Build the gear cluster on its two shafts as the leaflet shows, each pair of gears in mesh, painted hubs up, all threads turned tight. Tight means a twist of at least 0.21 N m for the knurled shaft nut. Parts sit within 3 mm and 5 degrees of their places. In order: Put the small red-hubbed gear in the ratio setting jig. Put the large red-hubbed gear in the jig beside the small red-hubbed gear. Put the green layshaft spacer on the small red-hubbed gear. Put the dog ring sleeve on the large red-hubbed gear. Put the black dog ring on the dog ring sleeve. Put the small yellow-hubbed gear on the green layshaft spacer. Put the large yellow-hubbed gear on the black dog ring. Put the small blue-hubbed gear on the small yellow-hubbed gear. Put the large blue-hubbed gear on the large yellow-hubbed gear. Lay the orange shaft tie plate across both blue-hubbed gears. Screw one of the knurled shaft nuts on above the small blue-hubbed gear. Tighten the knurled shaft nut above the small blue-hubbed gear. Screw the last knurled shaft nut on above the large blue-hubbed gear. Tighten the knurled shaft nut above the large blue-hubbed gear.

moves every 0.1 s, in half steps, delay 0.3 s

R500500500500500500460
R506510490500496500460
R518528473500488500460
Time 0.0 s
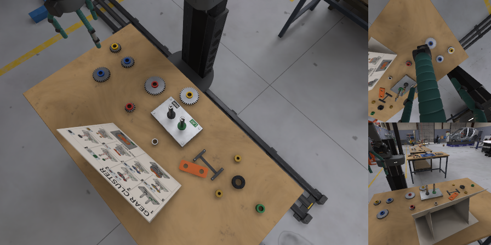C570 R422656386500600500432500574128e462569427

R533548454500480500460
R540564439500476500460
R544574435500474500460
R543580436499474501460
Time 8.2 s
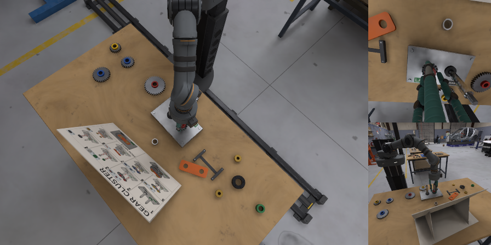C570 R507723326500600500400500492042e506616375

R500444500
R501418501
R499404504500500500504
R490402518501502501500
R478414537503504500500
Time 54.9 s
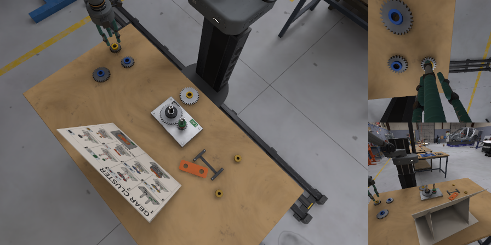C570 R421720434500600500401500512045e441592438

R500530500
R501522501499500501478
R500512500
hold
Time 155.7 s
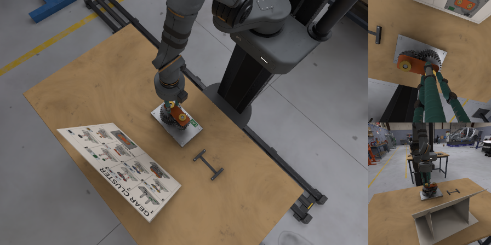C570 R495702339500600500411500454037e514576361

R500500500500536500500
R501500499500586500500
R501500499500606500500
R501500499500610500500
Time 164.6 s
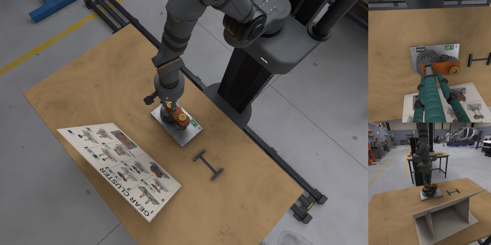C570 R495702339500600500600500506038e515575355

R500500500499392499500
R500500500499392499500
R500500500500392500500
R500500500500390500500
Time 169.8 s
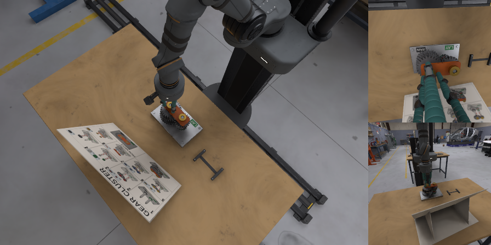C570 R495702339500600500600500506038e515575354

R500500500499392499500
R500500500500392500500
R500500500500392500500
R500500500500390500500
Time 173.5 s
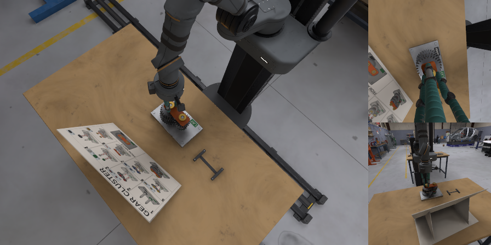C570 R495703339500600500553500585029e514575356

R501500499500570500500
R501500499500568500500
R501500499500568500500
R501500499500564500500
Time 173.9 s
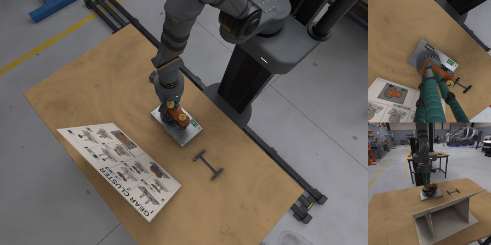C570 R495703339500600500592500538029e514575355

R501500499500540500500
R501500499500516500500
hold
hold
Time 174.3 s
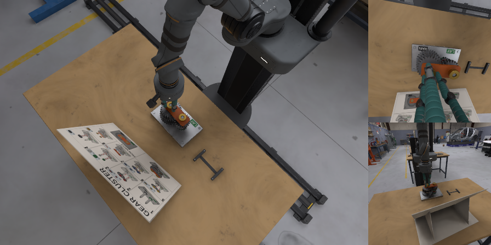C570 R495703339500600500600500498029e515575355

R501500499500502500510
hold
hold
hold
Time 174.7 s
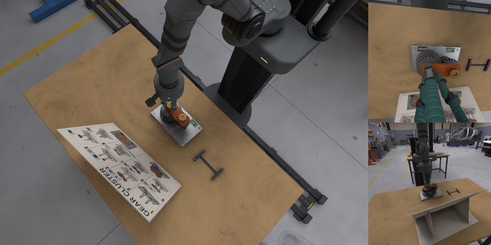C570 R495703339500600500600500496030e515575355

hold
hold
R500478500
R500452500500500500530
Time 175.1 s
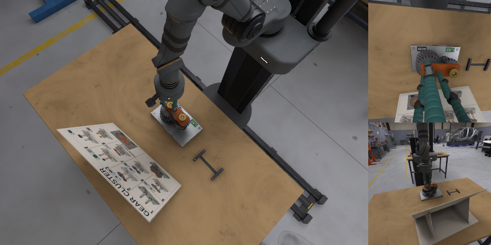C570 R495703339500600500600500496040e515575354

R504428504
R509416508
R517414517
R524420524
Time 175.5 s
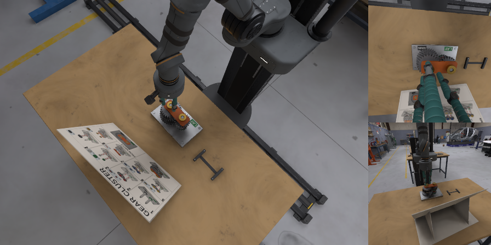C570 R495693339500600500600500495046e521570359

R526434525e553474552
R524450521e541484541
R516466515e527490527
R510478509
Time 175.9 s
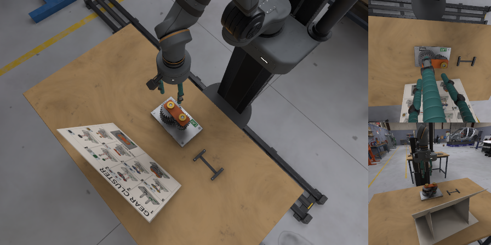C570 R500676344499600499600501495070e535562371

R504490504
hold
hold
hold
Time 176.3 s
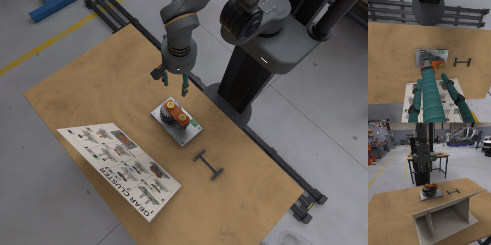C570 R502670346500600499600500496070e540560375

hold
hold
hold
hold
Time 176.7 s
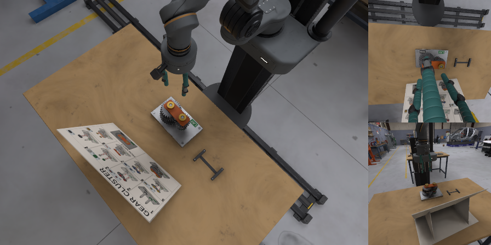C570 R502670346500600500600500496070e539560375

hold
hold
hold
hold
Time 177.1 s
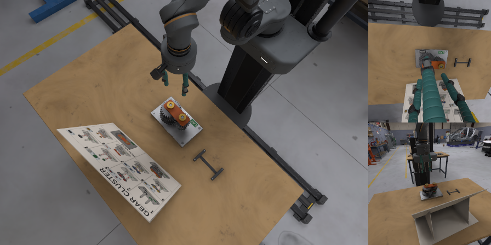C570 R502670346500600500600500496070e539560375

hold
hold
hold
hold
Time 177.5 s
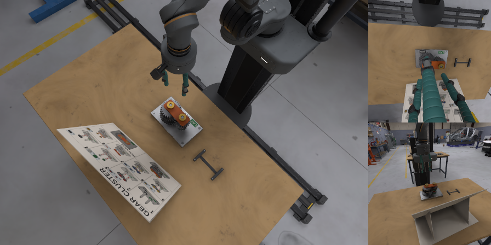C570 R502670346500600500600500496070e539560375

done
